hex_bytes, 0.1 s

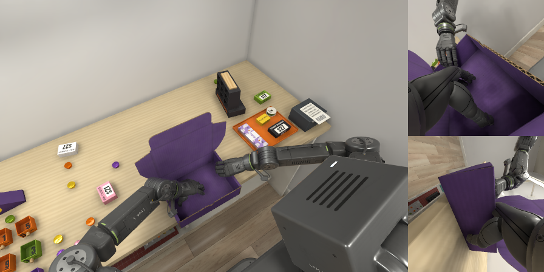R 62 839 479, -45 76 47, -84 -18 -51, 17, tips 13 25 104, 17 55 105, 3 54 105, -10 55 102, -23 57 92. L -63 852 363, 1 100 2, -87 2 -50, 81, tips 14 8 103, 18 -89 104, 3 -90 105, -11 -90 102, -23 -88 86. Base. Camera 865, -1 79 62, 100 2 0

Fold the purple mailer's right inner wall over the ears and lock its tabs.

800800800800800800CAB8008008008008008008008008008008008008008008008008008008008008002327F28007FB800800800800800800800800800800800800800800800
